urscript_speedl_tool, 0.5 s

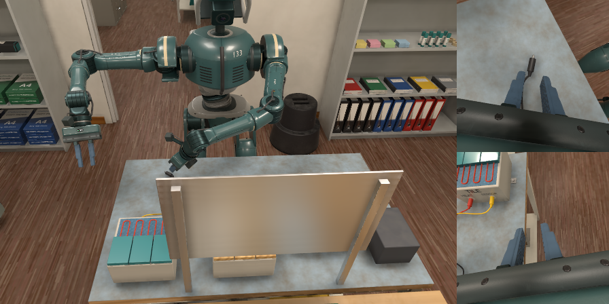R -457 728 810, 15 76 -63, -97 -1 -24, 26. L -190 846 925, -46 83 32, 57 0 82, 26. Base. Camera 913, 1 64 77, 100 -1 0

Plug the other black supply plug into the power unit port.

speedl(in_tool([0.000, 0.000, 0.000, 0.00, 0.00, 0.00]), a=5) # right
rq_move(194) # right
speedl(in_tool([0.004, -0.004, 0.036, -0.01, 0.00, 0.00]), a=5) # left
rq_move(195) # left
set_base([0.000, 0.000, 0.000])
